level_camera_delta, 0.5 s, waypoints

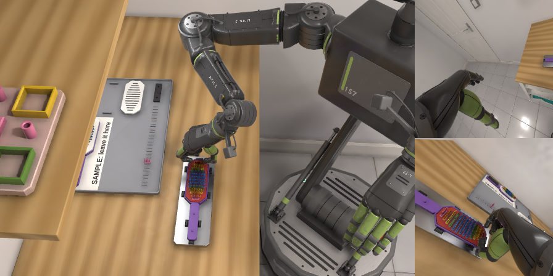R -38 1050 733, -1 100 -1, -100 -1 7, 15, tips 18 26 107, 18 68 108, 6 43 74, -10 41 66, -22 39 59. L 278 736 393, 0 100 0, 70 0 71, 96, tips 15 12 123, 21 -106 124, 4 -106 125, -13 -107 122, -28 -104 102. Base. Camera 1087, -1 79 61, 100 1 0

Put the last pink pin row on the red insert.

R425472514500499500499i500500500m500500500r500500499l500500500 L500500500 B500500500
